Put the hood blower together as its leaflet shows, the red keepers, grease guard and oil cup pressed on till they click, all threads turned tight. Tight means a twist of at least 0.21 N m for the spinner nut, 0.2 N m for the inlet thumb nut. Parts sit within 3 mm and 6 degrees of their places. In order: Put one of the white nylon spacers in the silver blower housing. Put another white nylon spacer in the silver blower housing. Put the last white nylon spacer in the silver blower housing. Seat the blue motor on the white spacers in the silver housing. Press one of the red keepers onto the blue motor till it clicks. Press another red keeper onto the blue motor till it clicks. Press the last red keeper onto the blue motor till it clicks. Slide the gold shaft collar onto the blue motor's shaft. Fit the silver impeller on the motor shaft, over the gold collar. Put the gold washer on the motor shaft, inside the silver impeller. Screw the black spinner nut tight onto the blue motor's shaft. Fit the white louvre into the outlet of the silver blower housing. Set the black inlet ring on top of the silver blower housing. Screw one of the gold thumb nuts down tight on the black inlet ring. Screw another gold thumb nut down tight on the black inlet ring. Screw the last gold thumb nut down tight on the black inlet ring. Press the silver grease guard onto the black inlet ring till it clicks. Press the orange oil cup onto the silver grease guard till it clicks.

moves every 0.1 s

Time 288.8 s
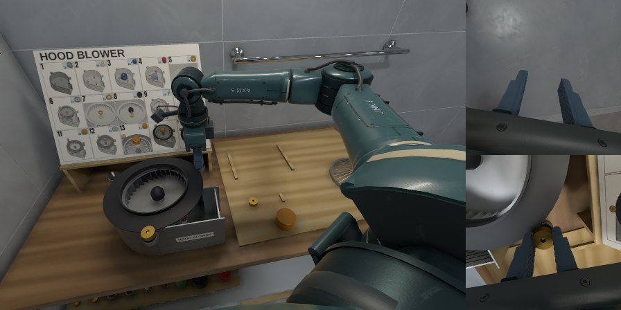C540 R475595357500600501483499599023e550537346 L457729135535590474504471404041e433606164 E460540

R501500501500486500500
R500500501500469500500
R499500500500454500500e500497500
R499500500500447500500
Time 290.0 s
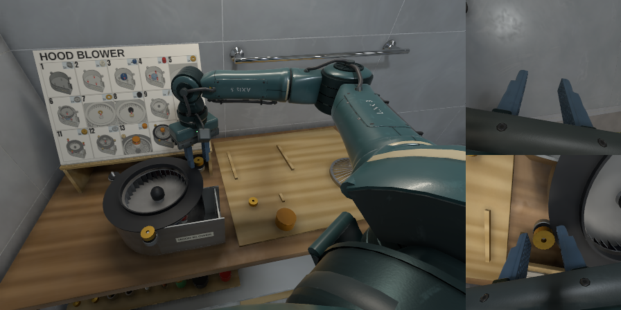C540 R475595357500600500421500439035e549537346 L457729135535590474504471404041e433606164 E460540

R500500500500447500500
R500500500501447500500
R500500500501446500500e500497500
R500500499500446500500
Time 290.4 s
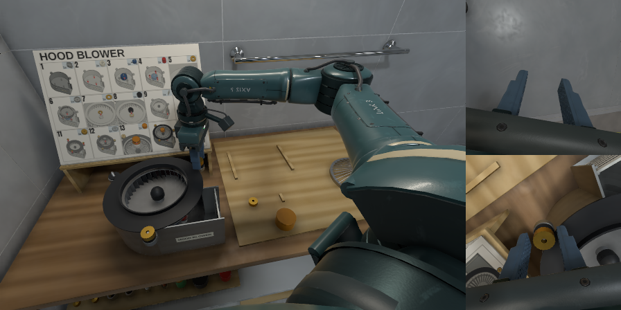C540 R475595357500600500490500401035e549537346 L457729135535590474504471404041e433606164 E460540

R500500499500446500500
R500500500500446500500
R500500500501446500500
R500500500501446500500
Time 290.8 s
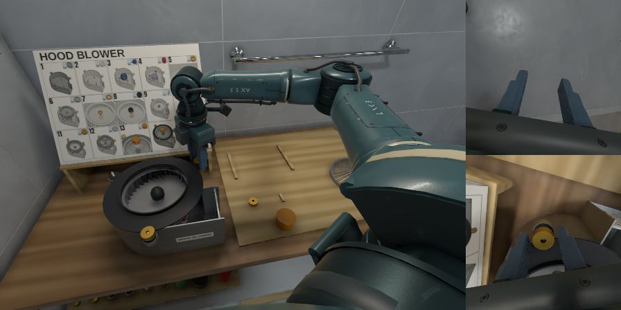C540 R475595357500600501573500431035e549538346 L457729135535590474504471404041e433606164 E460540

R500500500500446500500e501498500
R500499500500447500500
R500499500500446500500
R501500500500446500500
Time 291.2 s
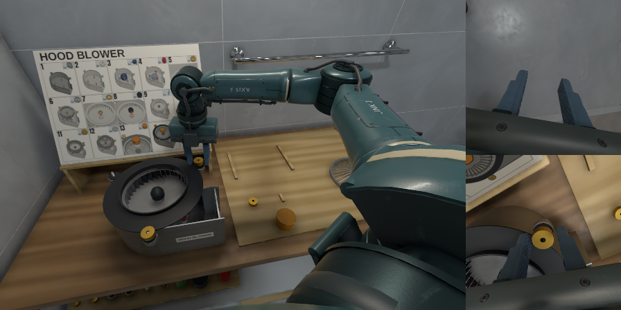C540 R475595357500600500600500505035e549537346 L457729135535590474504471404041e434606164 E460540

R500500501500446500500
R500500500500446500500
R500500500500446500500e500497499
R500500500501446501500
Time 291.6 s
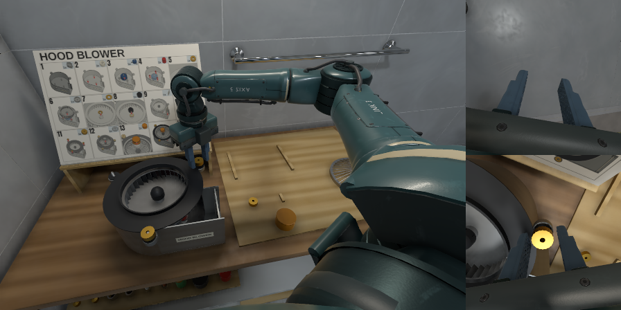C540 R475594357500600500564500576035e549537346 L457729135535590474504471404041e433606164 E460540

R500499500501450501500
R500500500500468500500
hold
hold
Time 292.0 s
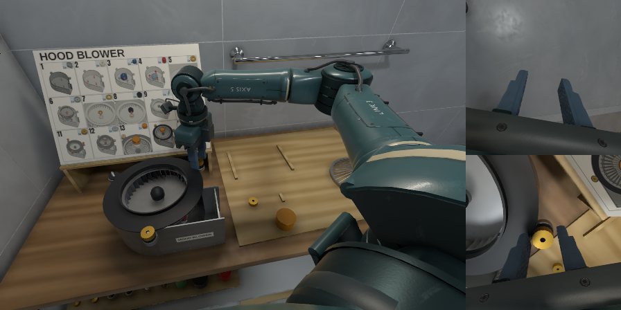C540 R475594357500600500531500595035e549537346 L457729135535590474504471404041e433606164 E460540

hold
R500500500500511500479
R500500500500524500500
R500500500500537500500
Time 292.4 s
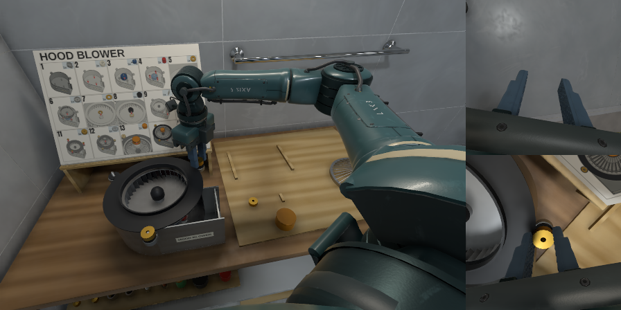C540 R475594357500600500553500585024e549537346 L457729135535590474504471404041e433606164 E460540

R500500501500548500500
R500500501499552500500e500497500
R500500501499553500500
R500500501500553499500
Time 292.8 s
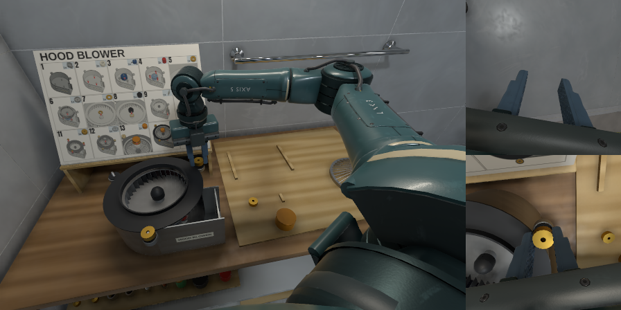C540 R475595357500600500597500523024e549537346 L457729135535590474504471404041e434606164 E460540

R501500501500553500500
R501500501500554500500
R501500501499553500500
R501500501499553500500e500498499
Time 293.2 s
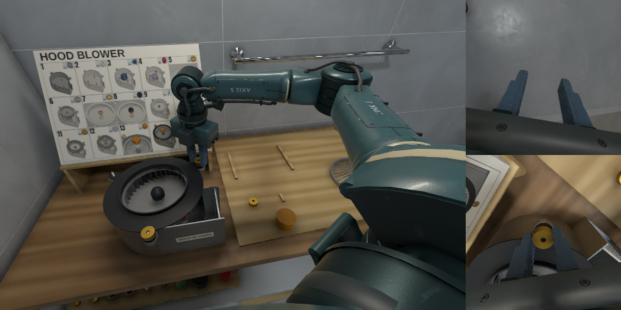C540 R475595357500600500584500446024e549538346 L457729135535590474504471404041e434606164 E460540

R501500501500554499500
R501500501500554499500
R501500501499553500500
R501500501499553500500
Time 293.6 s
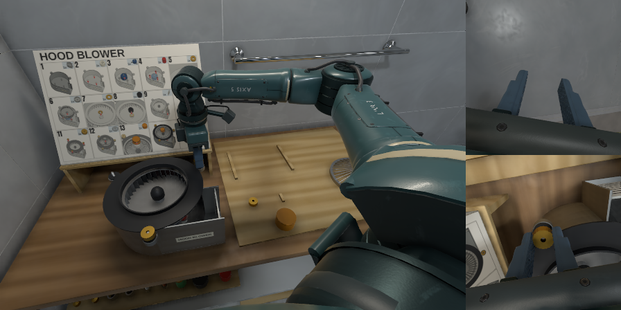C540 R475595357499600500529500404024e550537346 L457729135535590474504471404041e433606164 E460540

R501500501499553499500e499497500
R501500500499553499500
R501500500499553499500
R501500500499553499500
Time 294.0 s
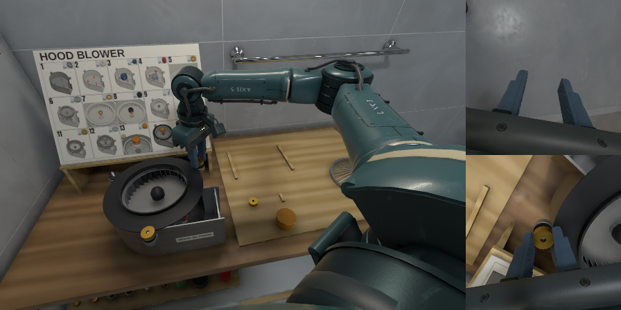C540 R475595357499600500443500418024e550537346 L457729135535590474504471404041e433606164 E460540

R501500500499553499500
R501500500499553500500
R501500500499553500500e500498500
R501500500499553500500
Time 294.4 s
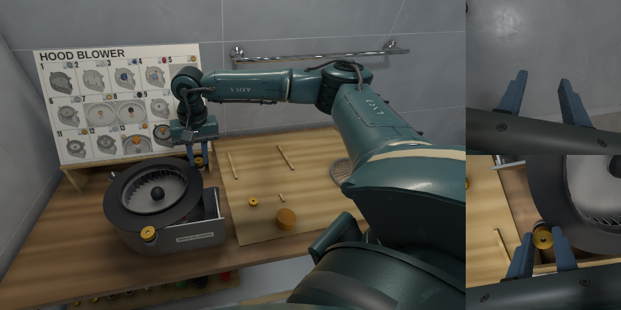C540 R475595357500600500403500474024e549537346 L457729135535590474504471404041e434606164 E460540

R501500500499553500500
R501500500499553500500
R501500500500553500500
R501500500500553500500e500497499
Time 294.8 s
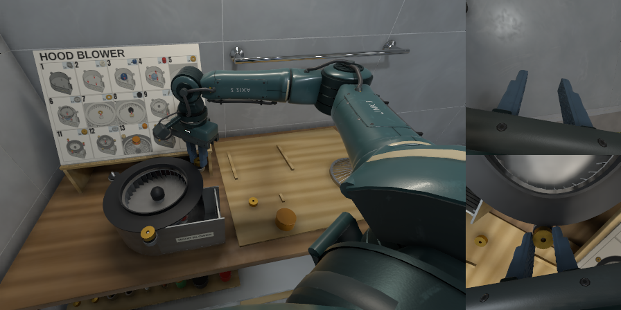C540 R475595357500600501420499560024e549537346 L457729135535590474504471404041e434606164 E460540

R501500500499553500500
R500500500499553500500
R500500500499550500500
R501500500500531500500
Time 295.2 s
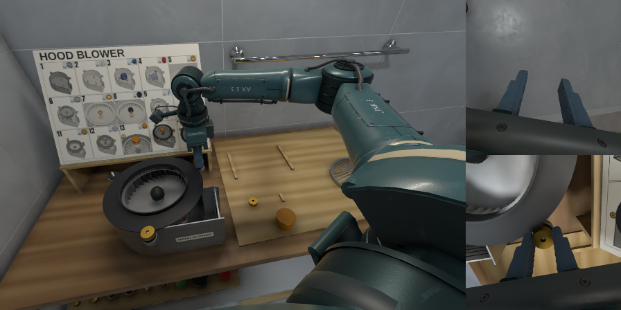C540 R475595357499600500481500598024e549537346 L457729135535590474504471404041e433606163 E460540

hold
hold
hold
R500500500500495499511
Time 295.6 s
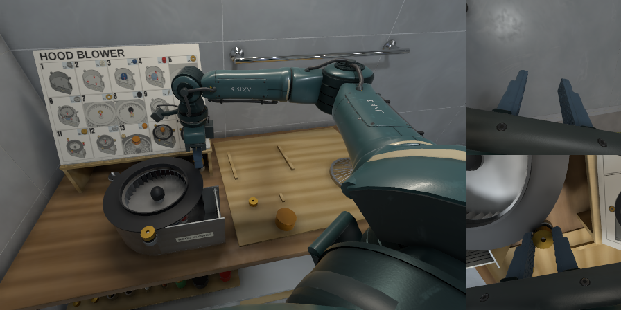C540 R475595357499600501484499599024e550537346 L457729135535590474504471404041e433606163 E460540

R500500500500486499500
R500500500500469500500
R500500500500454500500
R500500500500447500500e500498500
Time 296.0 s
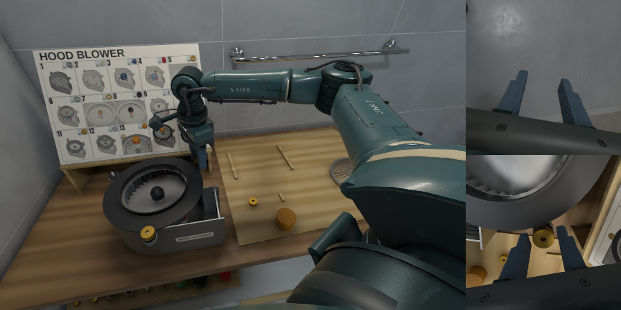C540 R475595357500600500437500577035e549537346 L457729135535590474504471404041e433606163 E460540

R500500500500446500500
R500500500501446501500
R500500500501446501500
R500500500501446500500
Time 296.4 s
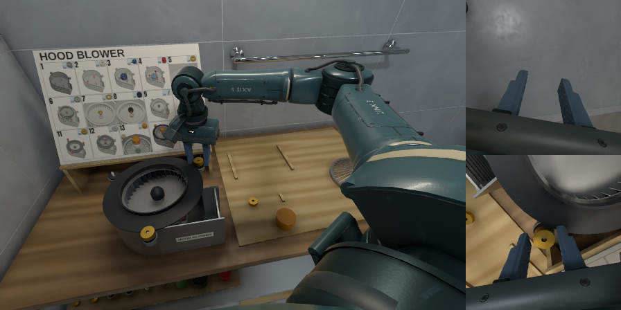C540 R475595357500600500400500507035e550537346 L457729135535590474504471404041e433606163 E460540

R500500500500446500500e499498500
R500500500500446500500
R500500500501446500500
R500500500501446500500
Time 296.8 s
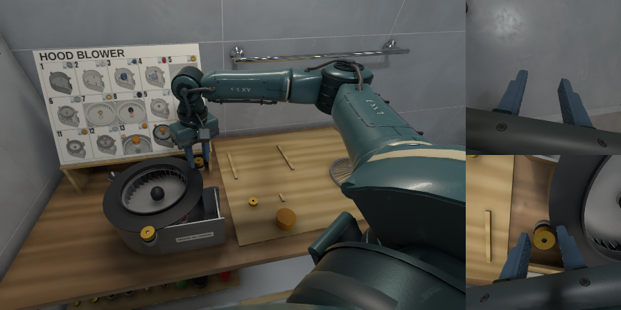C540 R475595357500600500427500432035e549537346 L457729135535590474504471404041e433606163 E460540

R500500500500446500500
R500500500500447500500
R500500500500447500500e500498500
R500500500500446501500
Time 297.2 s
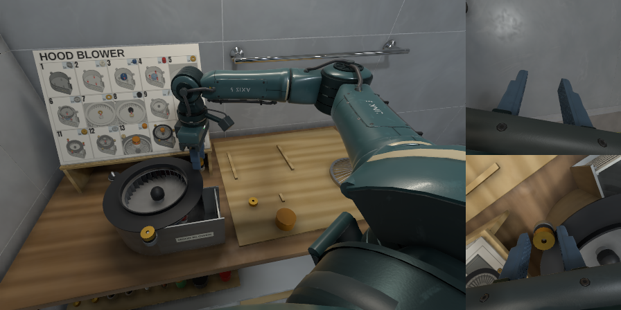C540 R475595357500600500499500400035e549537346 L457729135535590474504471404041e433606164 E460540

R500500500500446501500
R500500500501445500500
R500500500501446500500
R500500500500446500500e499498500
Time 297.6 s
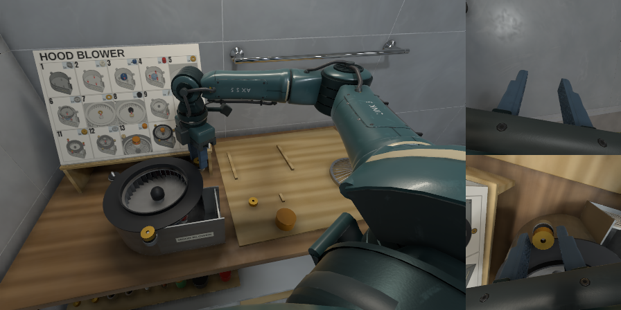C540 R475595357500600500572500431035e549538346 L457729135535590474504471404041e433606164 E460540

R500500500500446500500
R500500500501446500500
R500500500501446500500
R500500500500446500500
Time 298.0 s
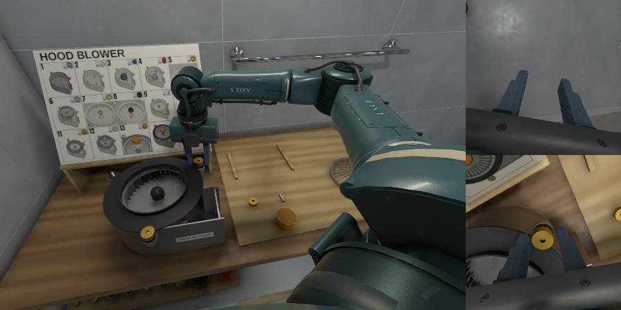C540 R475595357500600501600500495035e549537346 L457729135535590474504471404041e433606164 E460540

R500500500500447500500
R500500500500447500500e500497499
R500500500500446500500
R500500500501446500500
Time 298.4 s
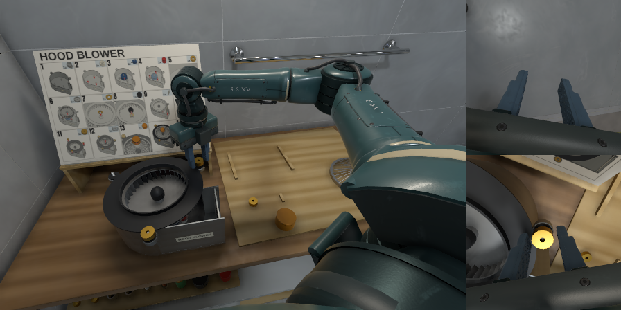C540 R475595357500600500565500576035e549537346 L457729135535590474504471404041e433606164 E460540

R500500500501450500500
R500500500500469500500
R500500500500489500500
R500500500500498500500
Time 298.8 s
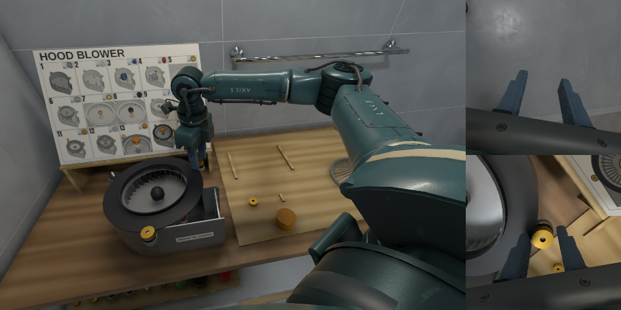C540 R475595357500600500531500595035e549538346 L457729135535590474504471404041e433606164 E460540

hold
hold
R500500500500512500479
R500500500500524500500
R500500500499537500500
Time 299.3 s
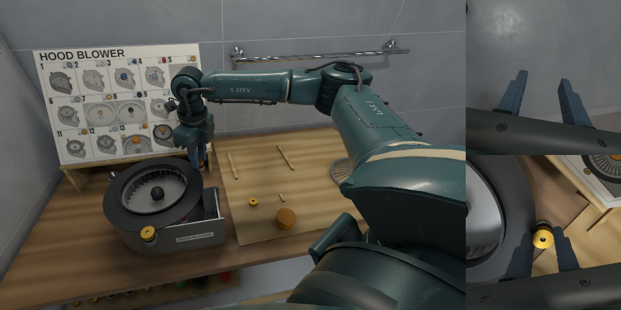C540 R475595357500600500548500588025e549538346 L457729135535590474504471404041e433606164 E460540

R500500501499547500500e500497500
R500500501500552500500
R500500501500553500500
R500500501499554500500
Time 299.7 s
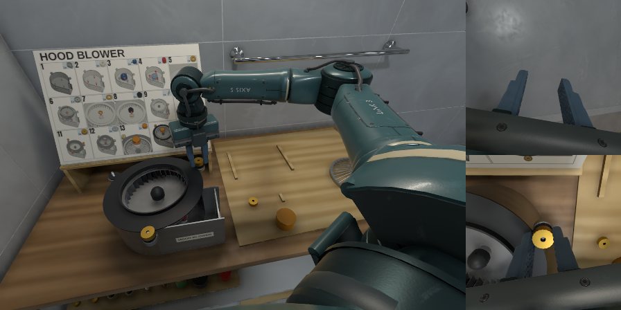C540 R475595357500600500595500532024e549537346 L457729135535590474504471404041e433606164 E460540

R500501501500554500500
R501501501500553500500
R501501501499553500500e501498499
R501501501499553500500
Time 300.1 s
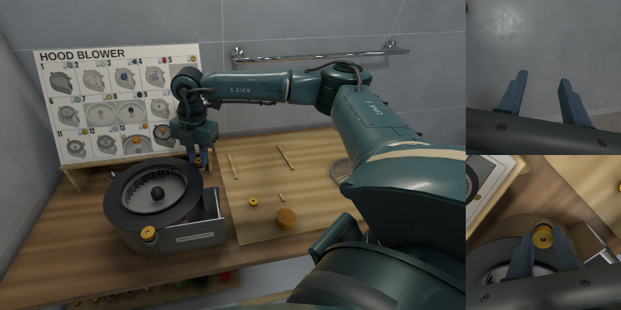C540 R475595357500600500589500454024e549537346 L457729135535590474504471404041e434606164 E460540

R501501501500553500500
R501501501500553499500
R501501501499553499500
R502501501499553499500
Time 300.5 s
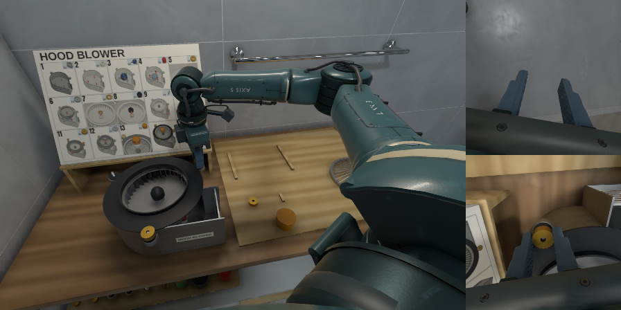C540 R475595357499600500529500404024e549538346 L457729135535590474504471404041e433606164 E460540

R502501501499553499500e500497500
R502501500499553499500
R502501500499553499500
R501501500499553500500
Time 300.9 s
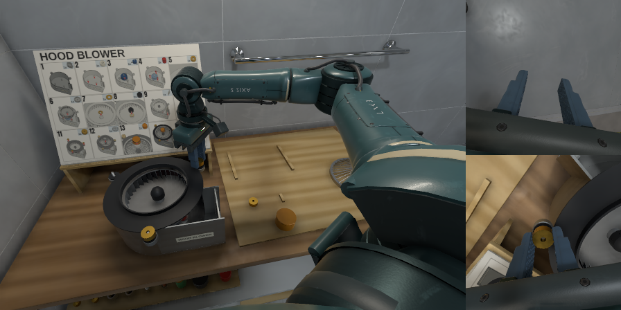C540 R475595357499600501451500413024e549537346 L457729135535590474504471404041e434606164 E460540

R501501500499553500500
R501501500498553500500
R501501500498553500500e500498499
R501501500499553500500
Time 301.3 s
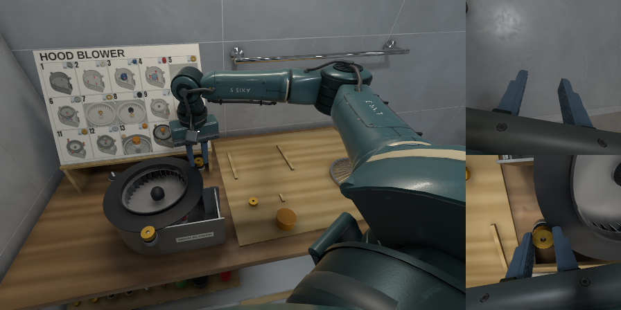C540 R475595357500600501404500474024e549537346 L457729135535590474504471404041e433606164 E460540

R501501500499553500500
R501501500499553500500
R501501500499553500500
R500501500499553500500
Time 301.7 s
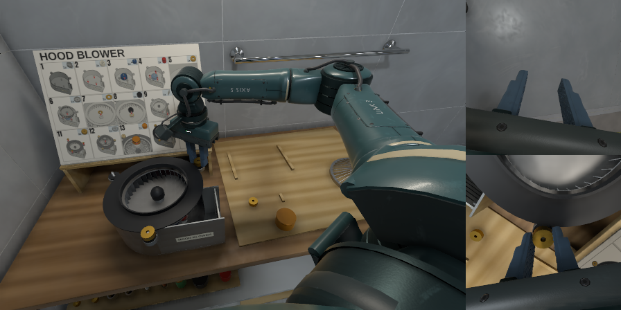C540 R475595357500600500414500551024e549537346 L457729135535590474504471404041e433606164 E460540

R500501500499553500500e500497500
R500501500500553500500
R500501500500549500500
R500501500499531500500
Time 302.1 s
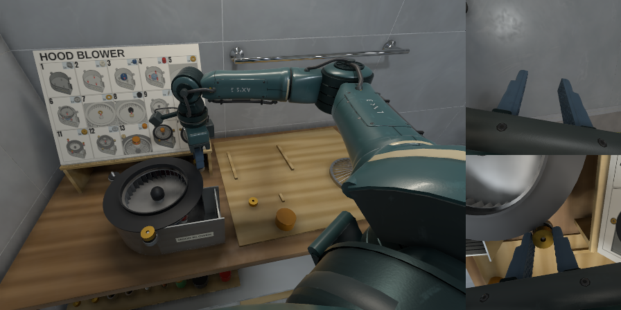C540 R475595357500600501475499597024e549537346 L457729135535590474504471404041e433606164 E460540

hold
R500501500500502500500
hold
hold
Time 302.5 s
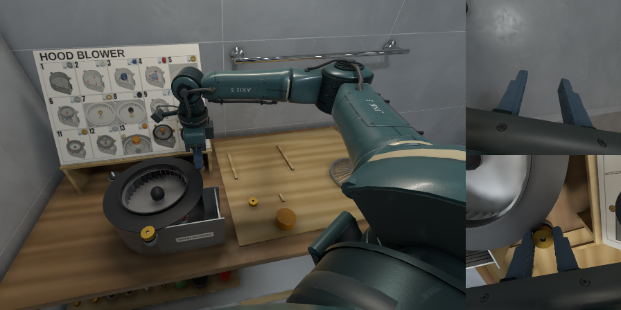C540 R475595357500600501485499599024e549537346 L457729135535590474504471404041e433606164 E460540

R500501500500494500511
R500501500500485500500
R499500501500469500500
R499499501500454500500
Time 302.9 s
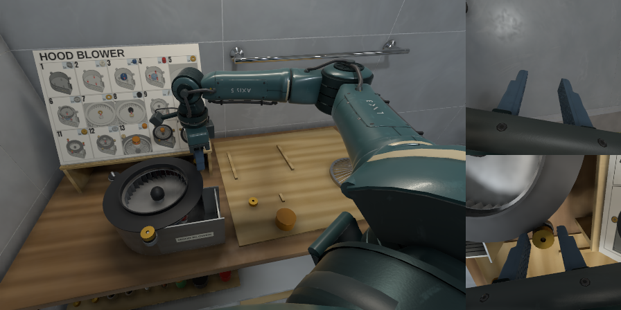C540 R475595357500600500469500595035e549537346 L457729135535590474504471404041e433606164 E460540

R500500500500447500500
R500500499501447500500e500498500
R500500500501447500500
R500500500500446500500
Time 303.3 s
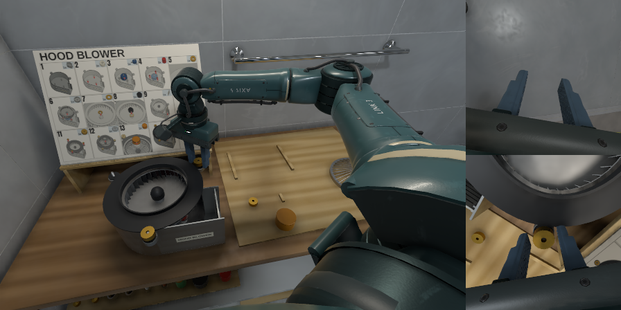C540 R475595357500600500407500537035e549537346 L457729135535590474504471404041e433606164 E460540

R500500500500445500500
R500500500501445501500
R500500500501446501500
R500500500500447500500e500497499
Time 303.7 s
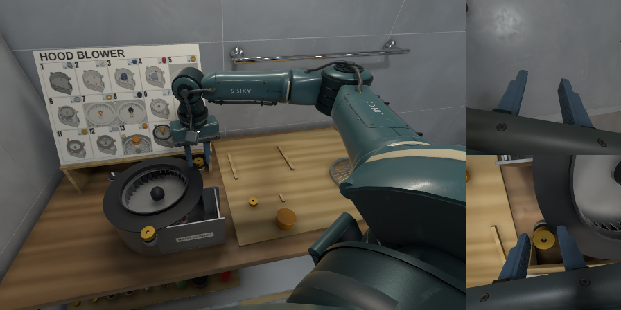C540 R475595357499600501410500457035e550538346 L457729135535590474504471404041e433606164 E460540

R500500500500446500500
R500500500501446500500
R500500500501446500500
R500500500500446500500
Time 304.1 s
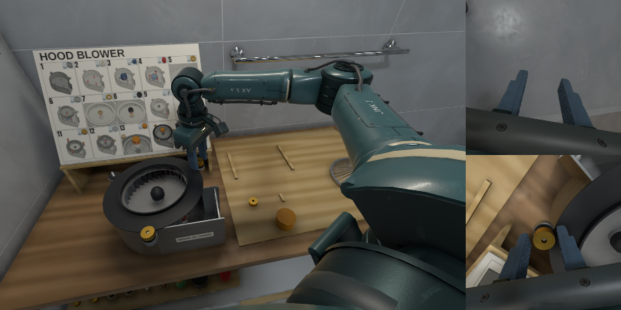C540 R475595357500600500460500408035e549537346 L457729135535590474504471404041e433606163 E460540

R500500500500447500500
R500500500500446500500e500498500
R500500500500446500500
R500500500500446500500
